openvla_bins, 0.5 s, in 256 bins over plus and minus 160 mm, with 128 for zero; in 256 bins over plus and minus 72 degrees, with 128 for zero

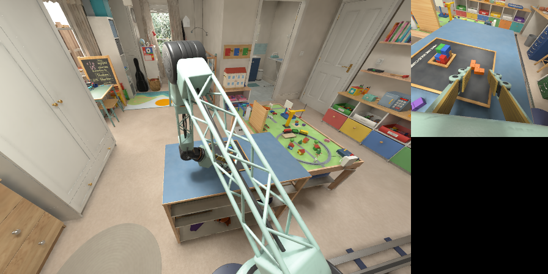R 146 187 987, 75 32 58, 33 58 -75, 55. Camera 816, 0 -79 -62

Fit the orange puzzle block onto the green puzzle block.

138 131 136 128 128 128 79
